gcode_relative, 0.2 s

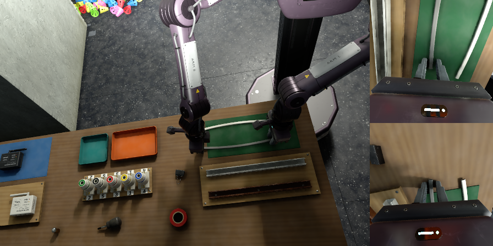R 492 -445 814, 0 0 -100, -100 3 0, 22. L 471 -179 817, 3 -17 -98, -98 -18 0, 22. Camera 935 -278 1909, -44 -19 -88, -3 98 -19

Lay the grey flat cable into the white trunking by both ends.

T1 G91 G1 X0.0 Y0.0 Z0.0 A0.0 B0.0 C0.0 S0.0
T2 G91 G1 X-0.3 Y0.8 Z-0.6 A0.0 B0.0 C0.0 S0.0
